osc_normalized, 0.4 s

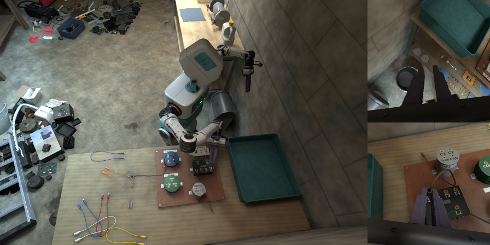R 434 -246 169, 36 -57 -74, -90 -41 -13, 11. L 354 365 273, 44 -36 -82, -1 -92 40, 20. Base. Camera 494 -768 1411, -27 44 -86, 80 59 6

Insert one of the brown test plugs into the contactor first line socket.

[-0.161, 0.111, -0.266, -0.104, 0.146, 0.120, 1.00, 0.000, 0.000, 0.000, 0.000, 0.000, 0.000, 0.69, 0.000, 0.000, 0.000]
